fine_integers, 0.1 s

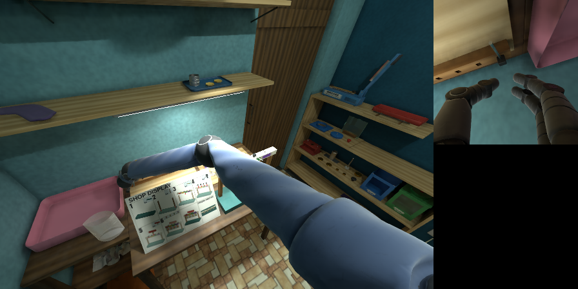R 946 400 108, 75 24 -61, -5 95 30, 26, tips 0 -25 177, 15 24 179, -15 23 178. Base. Head -11 37. Camera 144 -14 908, 78 -15 -61, -18 -98 0
94552,40009,10832,996,22540,3781,2622,0,-2516,17701,1517,2415,17855,-1517,2298,17813,0,0,0,-1847,6536

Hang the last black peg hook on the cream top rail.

94683,39980,10130,976,22517,3828,2601,0,-2527,17699,1517,2418,17856,-1517,2284,17805,4,6,4,-1845,6537
